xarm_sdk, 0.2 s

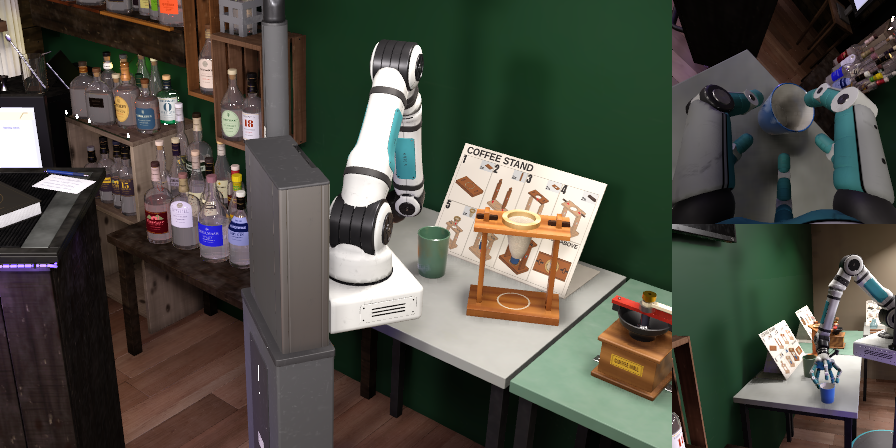R 162 436 74, -56 56 -61, 81 54 -25, 86, tips 0 -51 147, 48 -15 147, 30 41 147, -30 41 146, -48 -16 146. Base. Camera -513 -1512 1110, 29 85 -43, 95 -32 1
arm.set_servo_cartesian([161.8, 436.0, 73.8, -158.1, -48.6, 107.0])
arm.set_gripper_position(462)
arm.move_thumb(0.0, -51.1, 146.6)
arm.move_index(48.0, -15.4, 146.6)
arm.move_middle(29.8, 41.2, 146.7)
arm.move_ring(-29.9, 41.2, 146.4)
arm.move_little(-48.1, -15.6, 146.4)
base.move(0.0, 0.0, 0.0)

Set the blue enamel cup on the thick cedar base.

arm.set_servo_cartesian([151.7, 446.2, 62.8, -158.4, -48.9, 107.2])
arm.set_gripper_position(464)
arm.move_thumb(0.0, -51.3, 146.6)
arm.move_index(48.3, -15.4, 146.6)
arm.move_middle(30.1, 41.4, 146.8)
arm.move_ring(-30.1, 41.4, 146.4)
arm.move_little(-48.2, -15.4, 146.3)
base.move(0.2, 0.0, 0.0)
